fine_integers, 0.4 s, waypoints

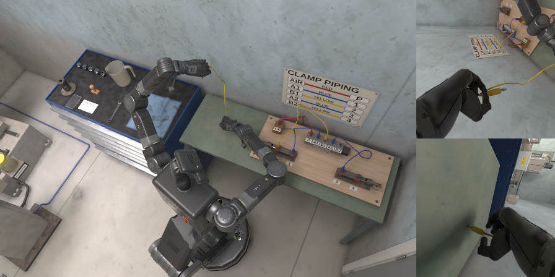R 520 191 30, 66 50 -56, -65 76 -8, 12, tips 17 28 106, 18 66 108, 7 43 74, -10 41 66, -22 39 59. L 500 264 481, 72 27 -64, -34 94 0, 0, tips 17 -38 106, 19 -52 109, 7 -45 63, -10 -43 55, -22 -42 51. Base. Camera -91 -534 1594, 25 42 -87, 66 -73 -16
52012,19108,2964,-7968,20386,3193,1200,1702,2779,10630,1769,6609,10778,657,4349,7403,-1000,4051,6610,-2170,3908,5941,49953,26425,48069,-3930,22398,1900,0,1749,-3832,10605,1902,-5157,10857,662,-4530,6264,-1007,-4302,5540,-2198,-4182,5071,0,0,0

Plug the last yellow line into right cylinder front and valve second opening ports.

52707,19597,2959,-7962,20373,3189,869,1702,2981,10520,1767,6171,10646,557,4349,7402,-999,3951,6610,-2149,3909,5943,49936,26427,48083,-3929,22395,1897,0,1876,-4954,9998,2167,-4092,10084,661,-4537,6232,-1013,-4266,5543,-2129,-4121,5052,6,3,-7
